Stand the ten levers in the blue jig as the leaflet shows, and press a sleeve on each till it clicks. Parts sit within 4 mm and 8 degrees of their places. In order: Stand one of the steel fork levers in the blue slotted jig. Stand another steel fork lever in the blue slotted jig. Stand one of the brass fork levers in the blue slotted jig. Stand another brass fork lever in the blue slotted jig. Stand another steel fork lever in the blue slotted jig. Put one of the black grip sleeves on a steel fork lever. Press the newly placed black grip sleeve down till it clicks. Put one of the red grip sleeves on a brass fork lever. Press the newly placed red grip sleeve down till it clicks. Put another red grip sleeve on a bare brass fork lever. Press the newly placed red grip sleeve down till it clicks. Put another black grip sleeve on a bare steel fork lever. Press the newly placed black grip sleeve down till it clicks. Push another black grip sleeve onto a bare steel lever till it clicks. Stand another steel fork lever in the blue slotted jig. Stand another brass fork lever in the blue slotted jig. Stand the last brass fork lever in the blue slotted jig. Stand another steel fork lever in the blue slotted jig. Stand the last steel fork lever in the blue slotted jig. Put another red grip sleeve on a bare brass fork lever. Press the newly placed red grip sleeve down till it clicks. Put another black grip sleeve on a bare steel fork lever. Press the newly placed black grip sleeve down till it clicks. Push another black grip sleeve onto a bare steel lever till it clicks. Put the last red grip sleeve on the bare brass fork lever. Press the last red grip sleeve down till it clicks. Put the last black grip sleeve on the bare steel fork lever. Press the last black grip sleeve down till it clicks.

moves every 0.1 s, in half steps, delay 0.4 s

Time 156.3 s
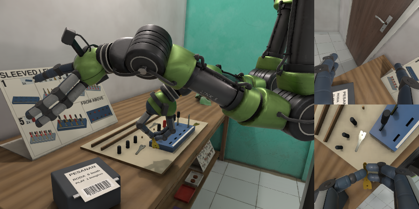C515 R498569406478597512596519523000t500491628i512507631m488508630e599531448 L440526357416550481462468587126t500575645i512426647m488426647e575532363

R540468538557484555500
R543482544560482551500
R544494551562478548500
R545506553566476542500
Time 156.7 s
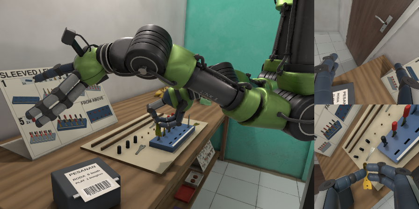C515 R501558410446577534583544534000t500491628i512507630m488508630e610532453 L440526357416550481462468587126t500575645i512426647m488426647e574532363

R545520553567474534500
R544534551566476526500
R535542541560480519500
R525548531550484513500
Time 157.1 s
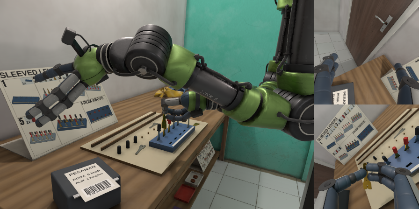C515 R506553417424544547564551557000t500491628i512507630m488508630e620533463 L440526357416550481462468587126t500575645i512426647m488426647e574532363

R513548521541486507500
R504548513534490502500
R499540508525494498500
R497532506
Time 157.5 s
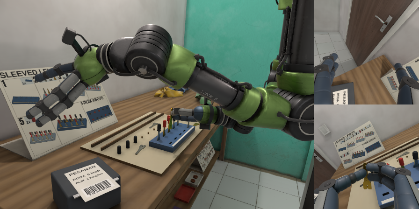C515 R513556426412512546547535581000t500491629i512507630m488508630e630531471 L440526357416550481462468587126t500575645i512426647m488426647e574532363

R499520504
R500510502502500498500
hold
hold
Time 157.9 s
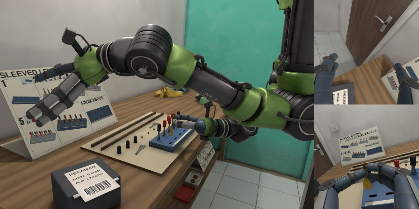C515 R514564428409500542541518589000t500491629i512507630m488508630e631531471 L440526357416550481462468587126t500575645i512426647m488426647e574532363

hold
R504504499
R508512499500498500500
R508516499
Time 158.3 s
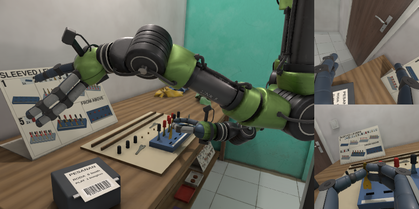C515 R513566429409500541541515590000t500491629i512507630m488508630e631531471 L440526357416550481462468587126t500575645i512426647m488426647e574532363

R506516499
R502512500
R498510502
R499506504
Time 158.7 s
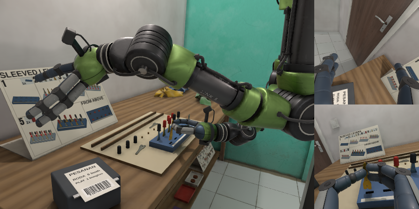C515 R514568429409500541541515590000t500491629i512507630m488508630e631531471 L440526357416550481462468587126t500575645i512426647m488426647e575532363

R501506504500500498500
R502504500507500495500
R501504496514500492500
R497506491518500489500
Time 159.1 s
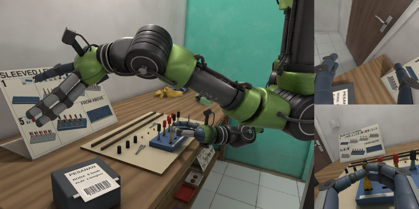C515 R514570429409500541540515590000t500491629i512507630m488508630e630531470 L440526357416550481462468587126t500575645i512426647m488426647e575532363

R496510489520500489500
R497512491516500491500
R499514494
R501512496505500497500
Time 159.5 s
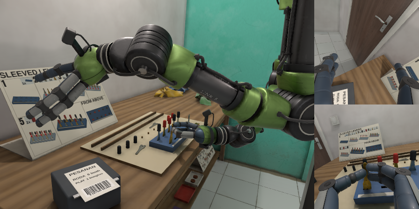C515 R514571429409501541541510591000t500491629i512507630m488508630e631531470 L440526357416550481462468587126t500575645i512426647m488426647e574532363

R502510498
hold
hold
hold
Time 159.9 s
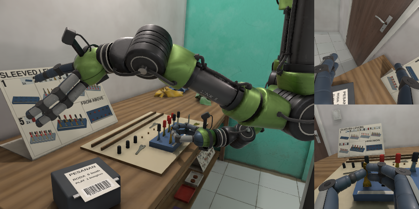C515 R513573427409502541541500591000t500491629i512507630m488508630e630531470 L440526357416550481462468587126t500575645i512426647m488426647e574532363

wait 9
Rt500503499i500498499m500498500 Lt500492500i500509500m500509500
Rt500501500i500499500m500499500 Lt500488500i500512500m500512500
Rt500498500i500502500m500502500 Lt500489500i500511500m500511500
Rt500497500i500503500m500503500 Lt500489500i500511500m500511500
Rt500495500i500506500m500505500 Lt500489500i500511500m500511500
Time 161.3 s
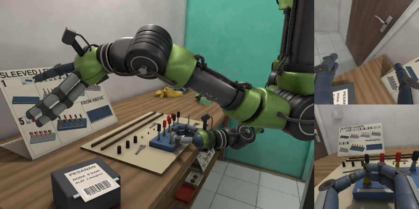C515 R513574427409502541541499591000t500491629i512507630m488508630e629532469 L440526357416550481462468587126t500575645i512426647m488426647e575532363

Rt500492500i500509500m500508500 Lt500489500i500511500m500511500
Lt500489500i500511500m500511500
Lt500489497i500511496m500511496
Lt500489493i500511492m500511492
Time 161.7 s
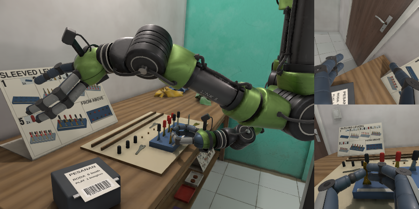C515 R513574427409502541541499591002t500490629i512509630m488509631e629532469 L440526357416550481462468587104t500561646i512440647m488440647e574532363

Lt500488486i500513485m500513485
Lt500488487i500511488m500511488
Rt500500501 Lt500489491i500510492m500510492
Lt500489496i500510497m500510497
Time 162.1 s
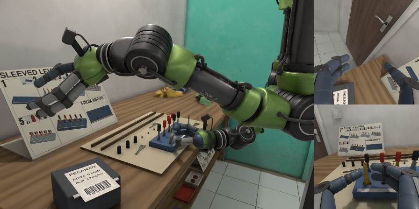C515 R513574427409502541541499591017t500482629i512517630m488517631e629532469 L440526357416550481462468587075t500547645i512455646m488455646e574532363

Lt500491498i500511499m500511499
Lt500499500i500501500m500501500
Lt500493497i500504498m500504498
Lt500497500i500503500m500503500
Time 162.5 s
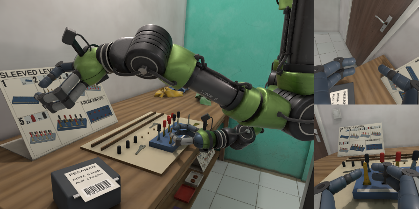C515 R513574427409502541541499591019t500482629i512518630m488517631e629532469 L440526357416550481462468587044t500531631i512470631m488470631e574532363

Lt500496500i500505500m500505500
Lt500498500i500502500m500502500
Lt500488494i500508497m500508497
Lt500497499i500502499m500502499
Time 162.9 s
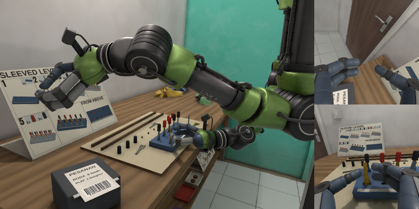C515 R513574427409502541541499591019t500482630i512518630m488517631e629532469 L440526357416550481462468587030t500524629i512477630m488477630e574532363

Lt500493497i500507498m500507498
R507494497500498502500 Lt500505504i500497502m500497502
R515484495497496504500 Li500497502m500497502
R525472496491496503500
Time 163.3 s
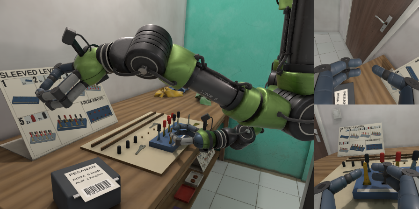C515 R513574427409502541541499591019t500482630i512518630m488517631e629532469 L440526357416550481462468587017t500517627i512483629m488483629e574532363

R530464503482498501500
R527458519467502500500
R519454540452510497500
R512452559436518495500
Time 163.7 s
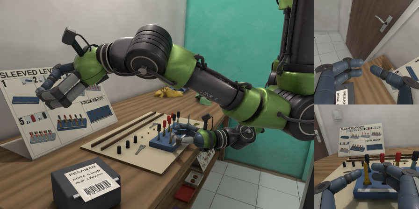C515 R514573427408501540540500592019t500482630i512518630m488517631e630531470 L440526357416550481462468587016t500517629i512484630m488484630e574532363

R506452570422524494500
R501454575416528495500
R499456575411530496500
R499460573409532498500
